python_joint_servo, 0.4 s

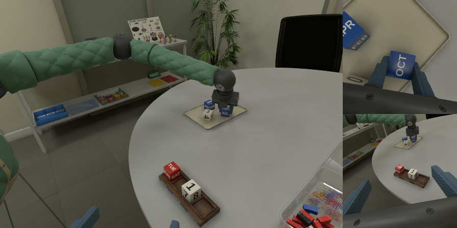R joints 14 40 13 134 -79 75 -24, 579 -274 267, 35 90 -28, 93 -36 1, 110. L joints 92 40 -104 79 -112 81 101, 970 367 33, 23 37 -90, 84 -54 0, 39. Torso joints 535. Base. Camera 631 -442 535, 8 86 -51, 99 -13 -7
right.servo_j([0.246, 0.702, 0.227, 2.333, -1.381, 1.312, -0.416])
right.gripper.move(0.110)
left.servo_j([1.599, 0.698, -1.823, 1.374, -1.961, 1.407, 1.758])
left.gripper.move(0.039)
torso.move(0.535)
base.move(0.000, 0.000, 0.000)

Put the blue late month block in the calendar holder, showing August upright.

left.servo_j([1.608, 0.701, -1.820, 1.380, -1.957, 1.416, 1.751])
left.gripper.move(0.000)
